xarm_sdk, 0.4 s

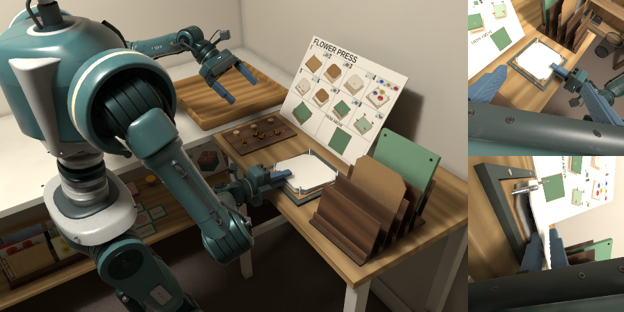R 467 -177 36, 98 -17 -11, 11 -1 99, 12. L 461 -8 258, 25 -75 -61, -95 -32 -1, 110. Base. Camera -162 -833 793, 46 66 -60, 78 -62 -9
right.set_servo_cartesian([467.4, -176.5, 35.8, 96.5, 0.3, 80.2])
right.set_gripper_position(90)
left.set_servo_cartesian([460.5, -7.9, 258.3, -179.3, -52.0, -72.1])
left.set_gripper_position(850)
base.move(0.0, 0.0, 0.0)

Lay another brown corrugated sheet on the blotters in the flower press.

right.set_servo_cartesian([453.7, -174.2, 36.8, 96.5, 0.3, 80.2])
right.set_gripper_position(96)
left.set_servo_cartesian([460.7, -8.2, 258.5, -179.3, -52.1, -72.1])
